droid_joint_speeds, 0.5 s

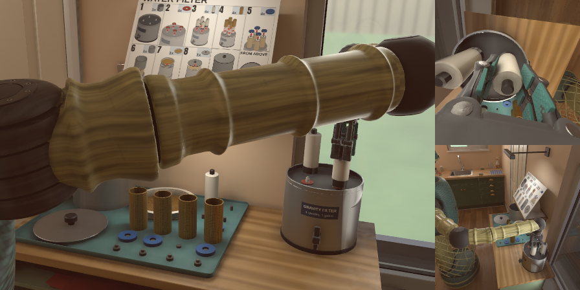R joints 103 52 72 71 -80 -85 -68, 880 -506 278, 0 0 -100, -100 9 0, 41. Torso joints 728. Base. Camera -293 -593 631, 89 33 -30, 36 -93 3

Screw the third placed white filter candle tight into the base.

[0.04, -0.01, -0.07, 0.00, 0.04, 0.03, 1.91, 0.66, 0.000, 0.000, 0.000, 0.000]
